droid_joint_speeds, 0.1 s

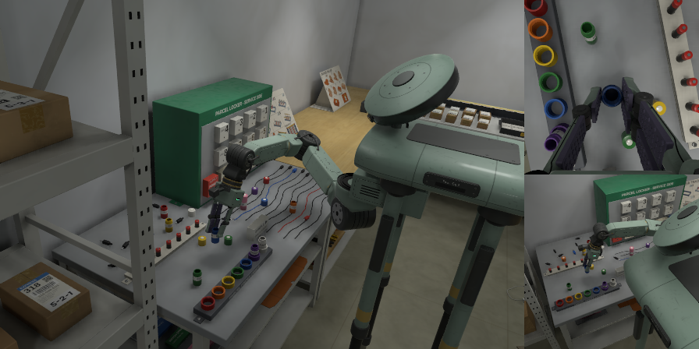R joints 45 102 -73 125 -72 75 5, 593 217 120, 8 37 -93, 98 -20 1, 26. Torso joints 592. Base. Camera -9 1142 857, 40 -81 -43, -88 -48 8

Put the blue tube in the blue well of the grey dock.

[0.17, -0.06, 0.17, 0.60, 0.12, -0.05, 0.06, 0.82, 0.000, 0.000, 0.000, 0.00]
